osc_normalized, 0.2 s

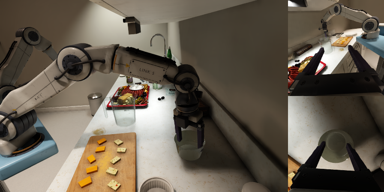R 698 -601 964, 15 1 -99, 2 -100 -1, 69. L 608 77 1101, -14 -99 -7, -98 14 -12, 80. Camera 296 -838 1336, 61 69 -38, 72 -69 -8

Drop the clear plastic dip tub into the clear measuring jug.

[0.000, 0.076, 0.154, 0.053, -0.174, 0.077, -1.00, 0.000, 0.000, 0.000, 0.000, 0.000, 0.000, -1.00]
